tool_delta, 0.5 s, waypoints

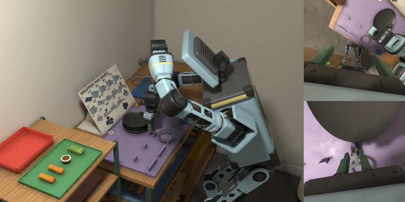R 1 1302 1756, 0 100 0, 45 0 89, 27. L 29 927 1603, 0 100 0, 10 0 99, 110. Base. Camera 2193, 0 54 84, 100 0 0

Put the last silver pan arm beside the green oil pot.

R500500520500500499500 L499499501500500500500 B500500500
